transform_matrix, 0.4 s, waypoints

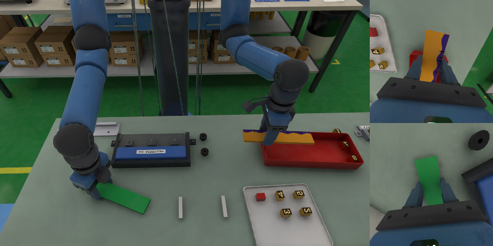R 584 -176 14, 0 -1 -100, -93 36 0, 44. L 443 316 82, 0 -1 -100, -100 4 0, 44. Base. Camera 889 68 631, -67 0 -74, 0 100 0
right matrix: -0.358 -0.934 -0.003 0.584 -0.934 0.358 -0.008 -0.176 0.009 0.000 -1.000 0.014; gripper: 0.044
left matrix: -0.043 -0.999 0.001 0.443 -0.999 0.043 -0.006 0.316 0.006 -0.001 -1.000 0.082; gripper: 0.044
base: 0.000 0.000 0.000

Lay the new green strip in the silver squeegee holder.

right matrix: -0.358 -0.934 -0.002 0.584 -0.934 0.358 -0.007 -0.176 0.008 -0.001 -1.000 0.014; gripper: 0.034
left matrix: -0.057 -0.998 0.000 0.453 -0.998 0.057 -0.001 0.400 0.001 0.000 -1.000 0.072; gripper: 0.035
